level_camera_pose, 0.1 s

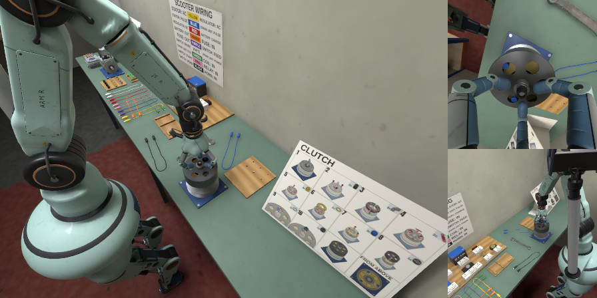R -100 589 481, 1 100 0, 84 -1 55, 41, tips 0 -29 133, 20 16 131, -26 16 133. Base. Camera 736, -1 73 68, 100 2 0
R475647370501600500584499555041t500500500i500500500m500500500 B500500500

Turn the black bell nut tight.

R475644370500600500585500553042t500500499i505499501m501499500
